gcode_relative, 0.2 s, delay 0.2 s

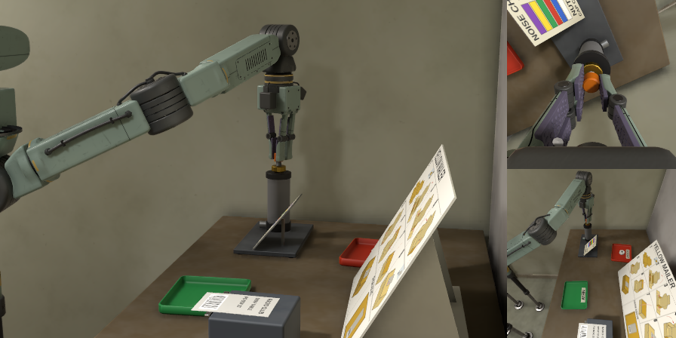R 665 439 1011, 0 0 -100, -92 39 0, 18. Base. Camera 1170 -1225 1313, -32 93 -19, 95 32 0

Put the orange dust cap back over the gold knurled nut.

G91 G1 X-0.1 Y-0.1 Z-7.0 A0.0 B0.0 C0.0 S9.7
